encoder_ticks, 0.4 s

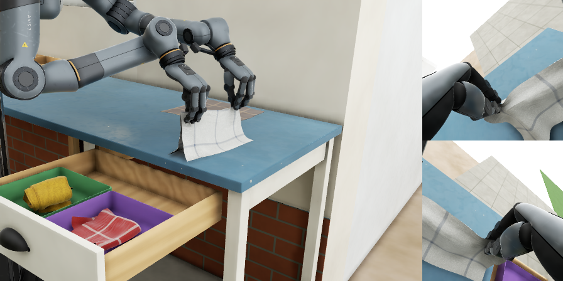R joints -11 13 -21 119 -27 -93 70, 441 -278 901, 0 0 -100, 60 -80 0, 0, tips 17 39 125, 24 52 125, 6 52 125, -13 48 121. L joints 51 5 -58 68 38 -53 12, 590 -169 902, -1 0 -100, -61 79 0, 0, tips 16 -40 124, 24 -52 125, 6 -51 125, -13 -47 121. Torso joints 742. Base. Camera 170 -1361 1213, 27 91 -32, 96 -27 4
1928,2201,1809,3405,1746,986,2846,0,17,39,125,24,52,125,6,52,125,-13,48,121,2623,2106,1388,2824,2485,1442,2189,0,16,-40,124,24,-52,125,6,-51,125,-13,-47,121,742,0,0,2048

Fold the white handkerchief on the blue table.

1991,2209,1870,3420,1785,935,2781,0,19,64,115,23,36,119,6,44,122,-12,48,121,2693,2066,1416,2767,2519,1423,2181,0,19,-64,114,23,-37,119,6,-44,121,-13,-48,121,742,0,0,2048
